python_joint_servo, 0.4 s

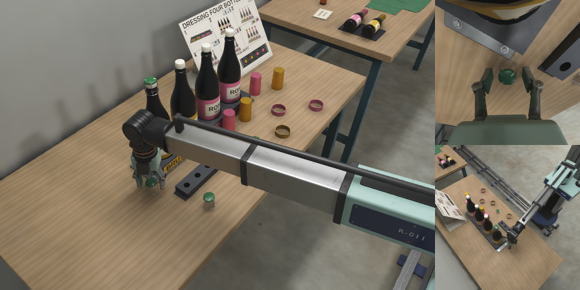R joints -9 85 190 189 0 -85 68, 875 135 33, 0 0 -100, -85 -52 0, 58. Torso joints 589. Camera 263 581 911, 44 -56 -70, -78 -62 0
arm.servo_j([-0.162, 1.477, 0.190, 0.189, 0.002, -1.475, 1.180])
arm.gripper.move(0.058)
torso.move(0.589)

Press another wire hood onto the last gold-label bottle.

arm.gripper.move(0.024)
